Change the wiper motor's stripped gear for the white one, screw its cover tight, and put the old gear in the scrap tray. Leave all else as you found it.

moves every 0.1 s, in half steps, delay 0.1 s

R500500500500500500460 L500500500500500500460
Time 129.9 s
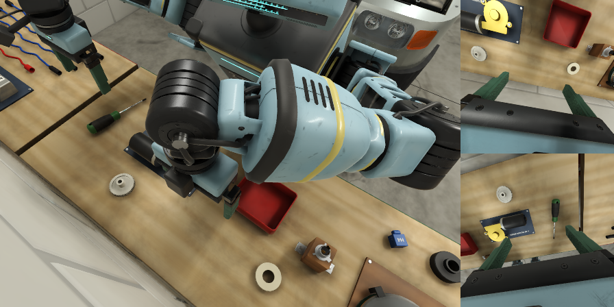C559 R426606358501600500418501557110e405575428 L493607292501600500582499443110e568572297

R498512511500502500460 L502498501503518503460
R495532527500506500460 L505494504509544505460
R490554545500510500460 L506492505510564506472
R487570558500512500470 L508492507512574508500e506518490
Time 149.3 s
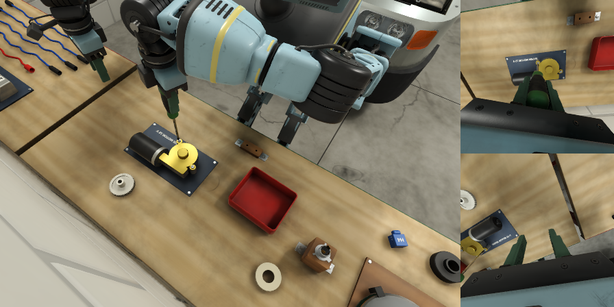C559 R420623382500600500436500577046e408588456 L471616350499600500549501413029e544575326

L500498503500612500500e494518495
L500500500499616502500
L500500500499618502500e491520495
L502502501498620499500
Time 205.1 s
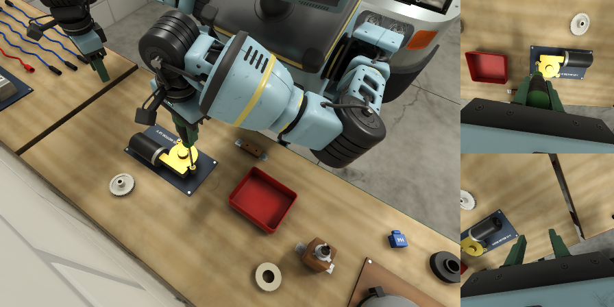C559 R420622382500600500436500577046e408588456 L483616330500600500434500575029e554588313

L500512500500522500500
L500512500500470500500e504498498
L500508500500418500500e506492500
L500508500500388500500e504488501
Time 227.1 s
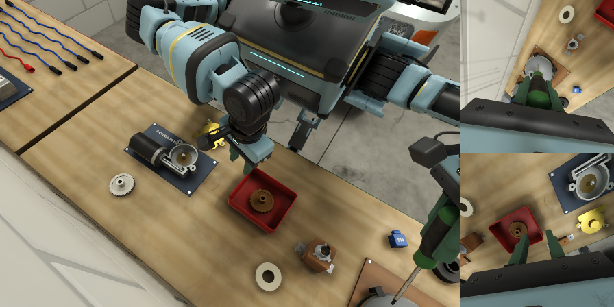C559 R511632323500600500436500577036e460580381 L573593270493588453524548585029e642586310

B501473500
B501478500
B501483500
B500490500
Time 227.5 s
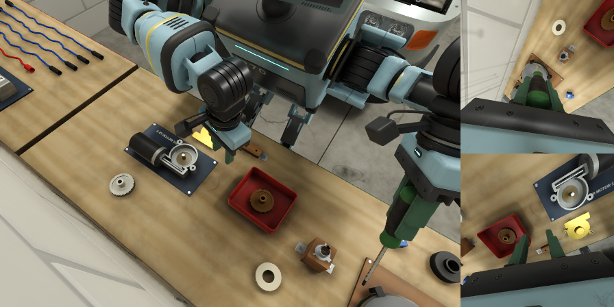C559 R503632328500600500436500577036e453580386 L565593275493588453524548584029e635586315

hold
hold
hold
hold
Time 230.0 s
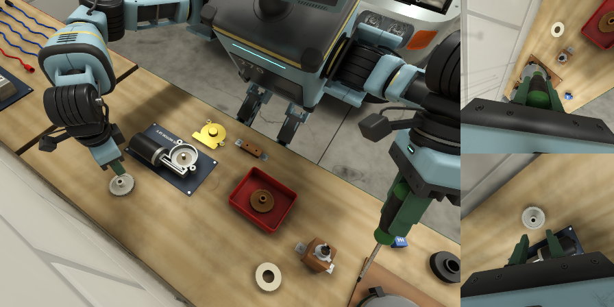C559 R439643323500600501441500581036e428591400 L564593276493588453524548584029e633586316

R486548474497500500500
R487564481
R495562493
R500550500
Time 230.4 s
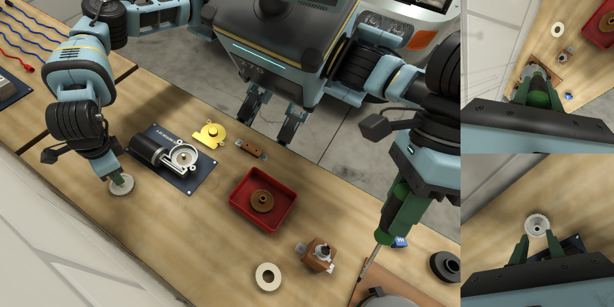C559 R437651320500600500441500581036e429596397 L564593276493588453524548585029e633586316

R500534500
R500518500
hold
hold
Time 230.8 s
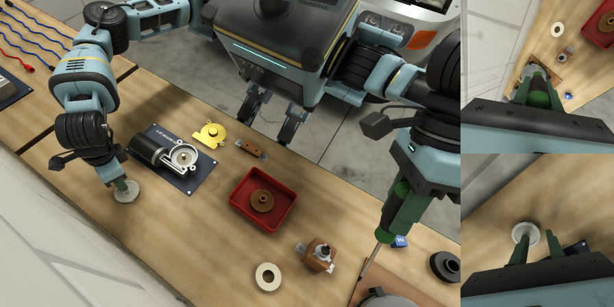C559 R437657320500600498441502581035e428599397 L564593276493588452524548584029e633586316

hold
hold
R500494500
R500468500
R500440500
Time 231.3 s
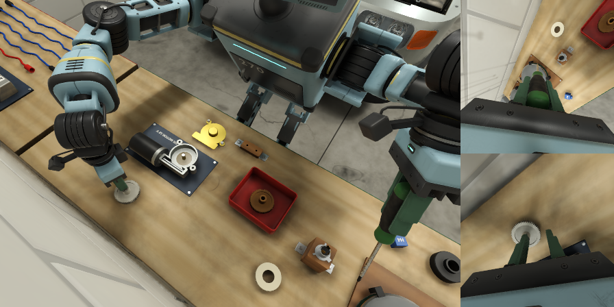C559 R437657320501600499441501581036e428599397 L564593276493588453524548584029e633586316

R504428501
R517438496500502500500e518464492
R529458488502504501500
R533484487502504501500
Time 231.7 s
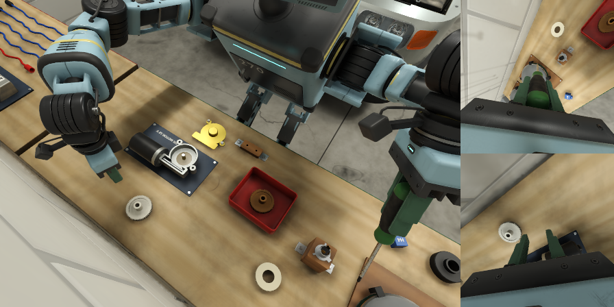C559 R439643319500600499442501581036e432591396 L564593276493588453524548584029e633586316

R532504488500502500500
R519508493
R505504497
hold
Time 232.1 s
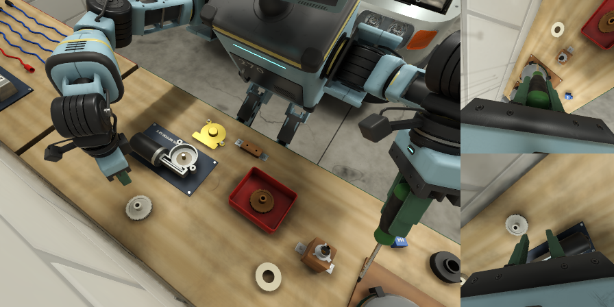C559 R444642317500600500443500582036e434592394 L564593276493588453524548584029e633586316

hold
hold
R511510478
R525522453500502500500
R534534440
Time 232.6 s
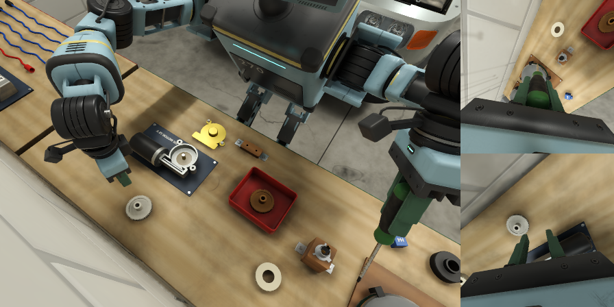C559 R445643315500600499443500582036e436592392 L564593276493588453524548584029e633586316

R529540443
R518550465
R506554487
R500546497
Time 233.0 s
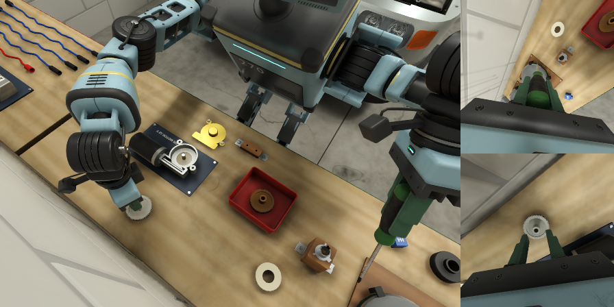C559 R451652304500600500444500583036e449599382 L564593276493588453524548585029e633586316

R500532500
R500516500
hold
hold
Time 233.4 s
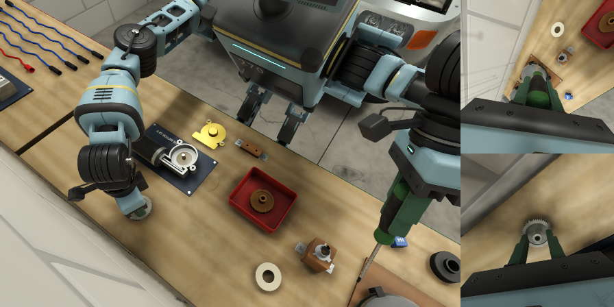C559 R451659304500600500444500583036e448603381 L564593276493588453524548584029e633586316

hold
R500500500500500500465
hold
hold
hold
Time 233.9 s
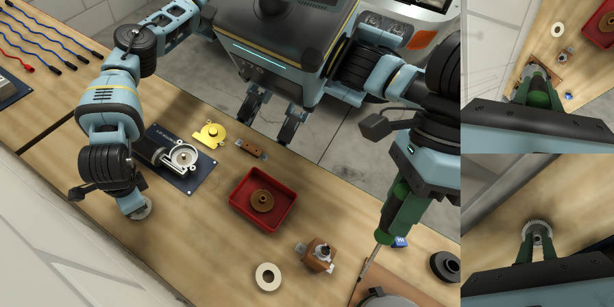C559 R451659304500600500444500583018e448603381 L564593276493588453524548584029e633586316

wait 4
R500472500
R500442500
R503422503
R508420509
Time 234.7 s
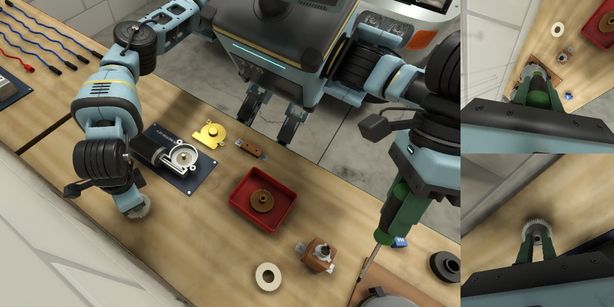C559 R451653304500600499444500583018e449600381 L564593276493588453524548585029e633586316

R520426528
R536442550
R545466567e444456549
R552486575
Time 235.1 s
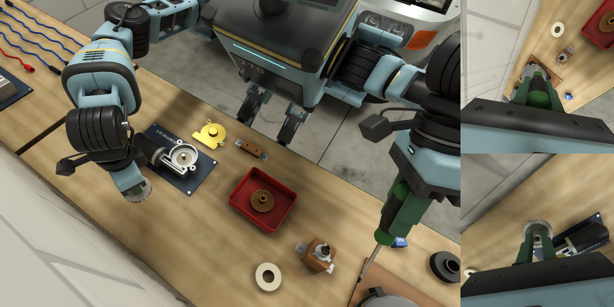C559 R456638310499600499444500583018e444591386 L564593276493588453524548585029e633586316

R559498581
R564500585
R561502583
R553506576
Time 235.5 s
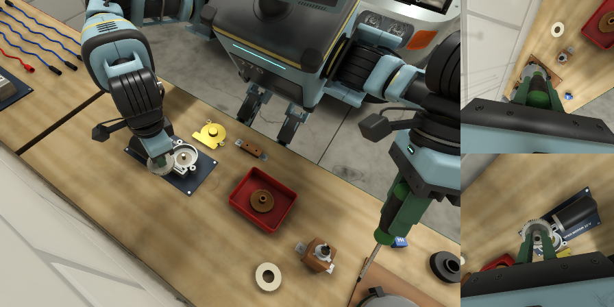C559 R468636327499600499444500583018e434585397 L564593276493588453524548585029e632586316

R537516551
R520528526e492504506
R508526509e496504502
R503512503
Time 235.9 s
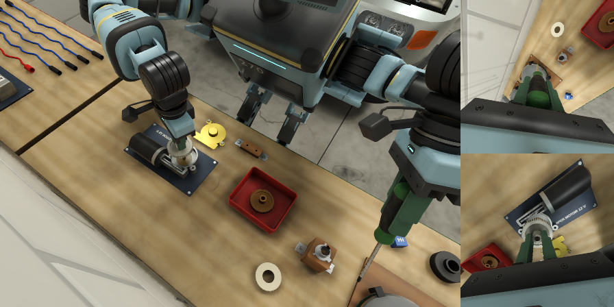C559 R476639338499600500444500583018e430584401 L564593276493588453524548584029e632586316

hold
hold
hold
R498518499
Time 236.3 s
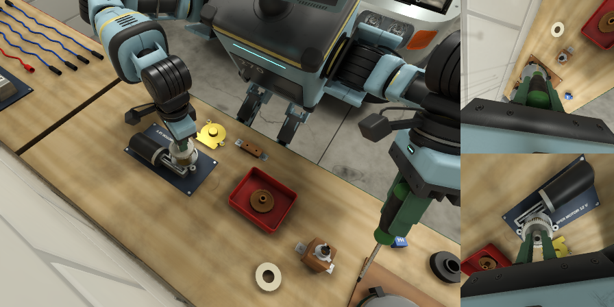C559 R476641339500600500444500583018e430584401 L564593276493588453524548584029e633586316

R501536498
R500538500
R500530500
R500524500
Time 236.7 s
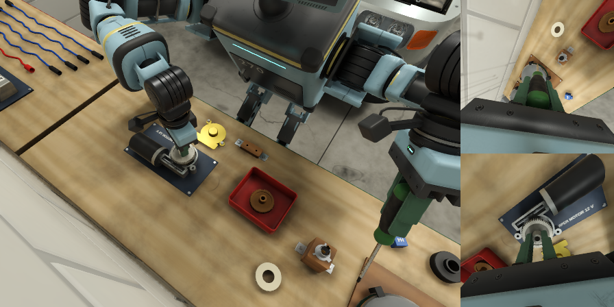C559 R476647339500600500444500583018e429587400 L564593276493588453524548585029e633586316

R500524500
R500524500
R500520500
R500512500
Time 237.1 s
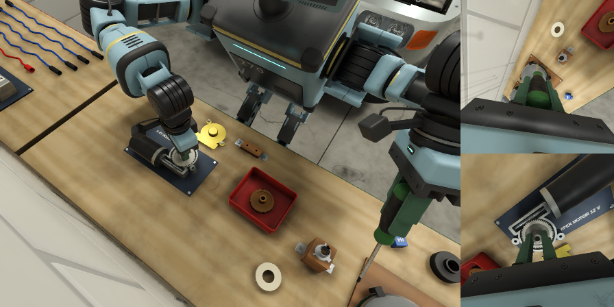C559 R476653339500600500444500583018e429590399 L564593276493588453524548585029e633586316

hold
hold
R500500500
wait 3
R500500500500500500527
hold
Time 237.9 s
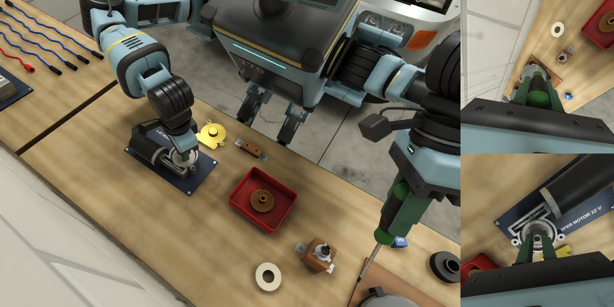C559 R476653339500600500444500583018e429590399 L564593276493588453524548585029e633586316

hold
hold
hold
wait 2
R500480500
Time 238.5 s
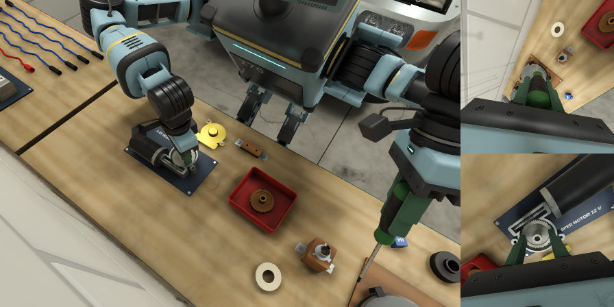C559 R476653339500600500444500583045e429590399 L564593276493588453524548584029e633586316

R502456501
R517450523
R540460551500498500500
R556476573e498470517
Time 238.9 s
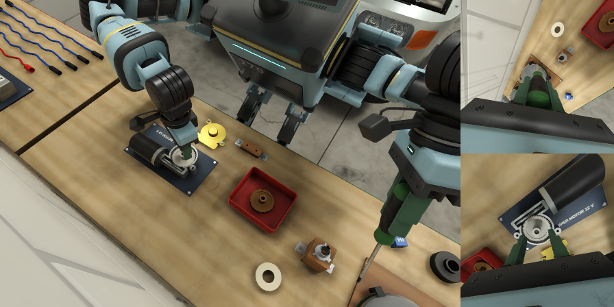C559 R478646340500600500444500583045e429587401 L564593276493588453524548585029e633586316

R563492582e501472514
R562500581
R557502574501498498500
R545502558
